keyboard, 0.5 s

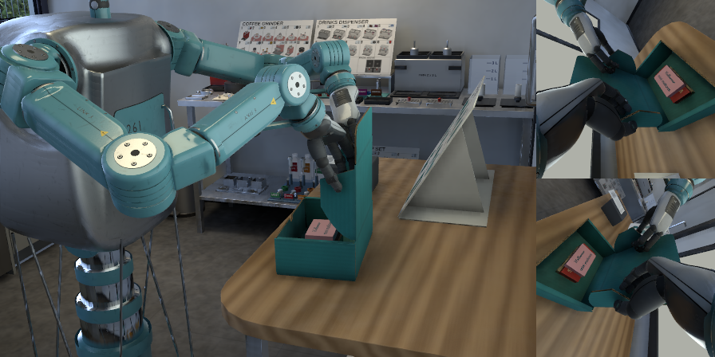R 115 354 1051, 29 94 -18, 52 0 85, 24, tips 15 29 123, 21 66 124, 4 71 124. L 171 355 1232, 34 94 -2, 6 0 100, 22, tips 15 -31 122, 21 -65 123, 5 -71 124. Base. Camera 539, -1 31 95, 100 5 0

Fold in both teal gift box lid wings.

R> a1 w9 e10 z31 thumb 0 -11 1 index 0 5 1 middle 0 4 0 L> a6 s7 q10 z34 thumb 0 12 1 index 0 -5 1 middle 0 -7 1
